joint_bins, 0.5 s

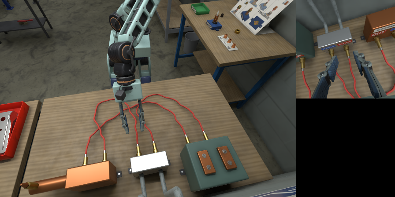R joints -53 44 -70 102 -106 -44 -53, 661 57 1053, 54 6 -84, 10 -99 0, 45. Torso joints 376. Base. Camera 907 104 1592, -57 3 -82, 7 100 -2

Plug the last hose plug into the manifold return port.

done
